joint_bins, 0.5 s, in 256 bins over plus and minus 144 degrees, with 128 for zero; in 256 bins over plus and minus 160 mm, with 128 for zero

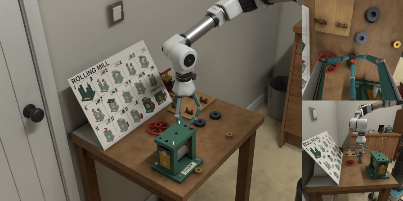R joints 70 40 -98 86 -105 69 93, 504 -156 44, 0 0 -100, -73 68 0, 26, tips 0 -20 200, 16 10 199, -17 10 199. Torso joints 533. Base. Camera 198 1083 972, 28 -79 -54, -95 -30 -6

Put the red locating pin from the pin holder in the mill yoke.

128 128 128 128 128 128 128 23 128 132 128 125 126 128 131 126 129 128 128 128 128
